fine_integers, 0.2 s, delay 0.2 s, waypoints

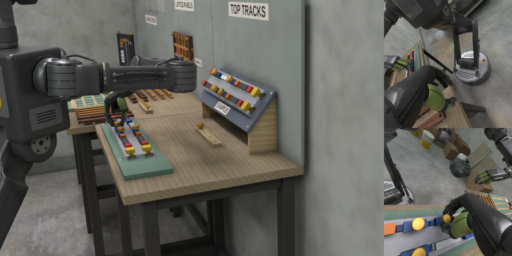R 383 -29 63, 0 0 -100, -32 95 0, 18, tips 16 30 124, 24 63 125, 6 63 125, -10 40 65, -21 39 59. L 404 322 65, 0 0 -100, 66 75 0, 30, tips 15 -24 124, 24 -69 125, 6 -70 125, -10 -40 66, -21 -39 60. Base. Camera -781 -1276 516, 75 59 -28, 60 -80 -6
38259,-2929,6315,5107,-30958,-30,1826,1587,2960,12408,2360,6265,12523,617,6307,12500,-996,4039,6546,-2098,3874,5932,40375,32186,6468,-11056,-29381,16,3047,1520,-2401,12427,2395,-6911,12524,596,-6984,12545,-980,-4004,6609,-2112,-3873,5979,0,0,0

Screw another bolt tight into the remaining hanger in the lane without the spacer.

38401,-3057,6301,-2172,-31348,25,81,1882,6375,10928,2138,4752,11908,521,4732,11748,-995,4038,6126,-2004,3877,5591,40337,32130,6534,-11141,-29390,14,3049,1442,-2411,12432,2392,-6895,12521,593,-6978,12542,-986,-4100,6591,-2085,-3867,5985,0,-5,-2
